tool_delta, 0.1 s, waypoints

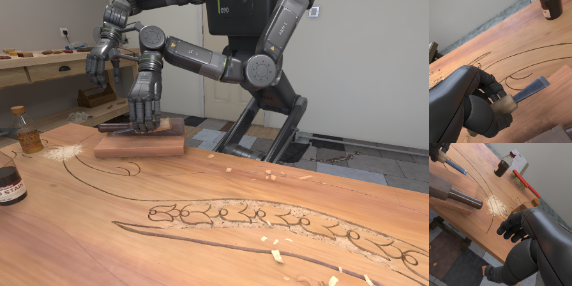R -359 158 801, 0 100 0, -28 0 -96, 56, tips 15 11 124, 21 82 125, 4 83 126, -12 83 122, -27 85 110. L -189 227 570, -1 100 0, 4 0 100, 25, tips 15 -27 124, 21 -66 125, 4 -66 125, -12 -64 121, -28 -63 109. Camera 339, 0 44 90, 100 0 0

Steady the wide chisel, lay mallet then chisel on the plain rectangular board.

R500500500500500500499t500500500i500501500m500499500r500500500l500500500 L511506504500500500485t501472490i499515496m501508497r500505498l500499500
